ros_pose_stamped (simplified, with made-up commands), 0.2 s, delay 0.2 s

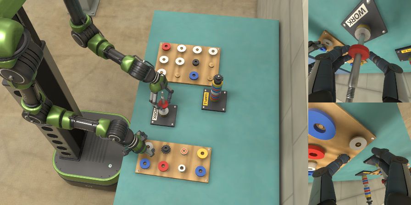R 453 -203 56, 25 41 -88, -70 70 13, 56, tips 0 -37 145, 12 36 146, -12 36 146. L 501 -14 109, 25 -40 -88, 70 70 -12, 37, tips 0 26 144, 12 -29 146, -12 -26 146. Base. Camera 672 -815 1604, -13 47 -87, 99 16 -6
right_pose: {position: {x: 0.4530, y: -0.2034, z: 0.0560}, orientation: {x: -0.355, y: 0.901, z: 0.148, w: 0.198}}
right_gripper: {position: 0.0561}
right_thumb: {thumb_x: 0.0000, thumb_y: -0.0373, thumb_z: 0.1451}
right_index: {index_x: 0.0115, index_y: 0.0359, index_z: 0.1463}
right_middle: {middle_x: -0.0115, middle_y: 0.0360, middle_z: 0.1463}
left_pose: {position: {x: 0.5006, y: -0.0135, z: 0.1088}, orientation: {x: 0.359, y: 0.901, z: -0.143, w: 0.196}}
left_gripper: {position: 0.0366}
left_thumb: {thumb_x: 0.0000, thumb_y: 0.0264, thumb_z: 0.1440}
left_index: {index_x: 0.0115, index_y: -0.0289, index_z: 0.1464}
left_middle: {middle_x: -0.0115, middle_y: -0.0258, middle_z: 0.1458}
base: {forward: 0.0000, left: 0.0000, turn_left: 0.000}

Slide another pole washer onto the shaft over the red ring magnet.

right_pose: {position: {x: 0.4529, y: -0.2031, z: 0.0338}, orientation: {x: -0.356, y: 0.901, z: 0.148, w: 0.198}}
right_gripper: {position: 0.0567}
right_thumb: {thumb_x: 0.0000, thumb_y: -0.0376, thumb_z: 0.1451}
right_index: {index_x: 0.0115, index_y: 0.0366, index_z: 0.1466}
right_middle: {middle_x: -0.0115, middle_y: 0.0366, middle_z: 0.1466}
left_pose: {position: {x: 0.5002, y: -0.0132, z: 0.0558}, orientation: {x: 0.359, y: 0.901, z: -0.143, w: 0.197}}
left_gripper: {position: 0.0222}
left_thumb: {thumb_x: 0.0000, thumb_y: 0.0053, thumb_z: 0.1372}
left_index: {index_x: 0.0115, index_y: -0.0081, index_z: 0.1404}
left_middle: {middle_x: -0.0115, middle_y: -0.0104, middle_z: 0.1416}
base: {forward: 0.0001, left: 0.0001, turn_left: 0.000}
